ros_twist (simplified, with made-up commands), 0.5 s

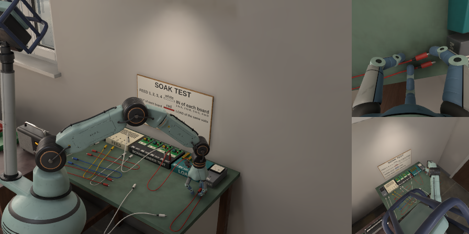R 448 -416 17, -1 -1 -100, 69 -72 0, 46, tips 0 -21 146, 46 27 146, -16 10 146. Base. Camera -795 -1133 1131, 74 51 -45, 58 -81 3

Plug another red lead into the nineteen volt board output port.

twist: {linear: {x: 0.000, y: 0.000, z: 0.000}, angular: {x: 0.00, y: 0.00, z: 0.00}}
gripper: {position: 0.028}
thumb: {thumb_x: 0.000, thumb_y: 0.031, thumb_z: -0.002}
index: {index_x: 0.003, index_y: 0.001, index_z: 0.000}
middle: {middle_x: 0.021, middle_y: -0.013, middle_z: -0.002}
cmd_vel: {linear: {x: 0.000, y: 0.000}, angular: {z: 0.000}}
